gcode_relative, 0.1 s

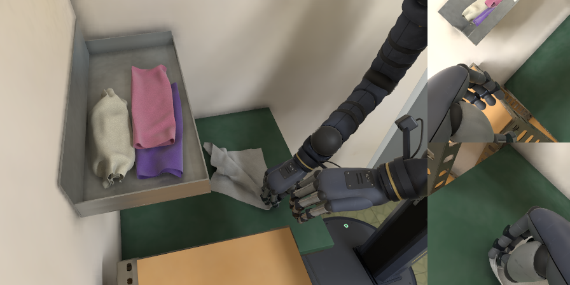R 423 -91 31, 7 6 -100, 100 7 7, 0, tips 10 53 119, 20 50 124, 3 61 128, -12 49 121, -28 51 110. L 454 55 287, 22 -10 -97, -89 38 -24, 46, tips 15 -17 124, 21 -78 125, 4 -77 126, -13 -78 122, -28 -80 109. Camera 713 286 818, -18 -62 -76, -96 28 -1

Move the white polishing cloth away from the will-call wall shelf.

T1 G91 G1 X0.1 Y5.1 Z0.1 A0.2 B0.2 C0.2 S0.0
T2 G91 G1 X0.0 Y0.0 Z0.0 A0.0 B0.0 C0.0 S45.4
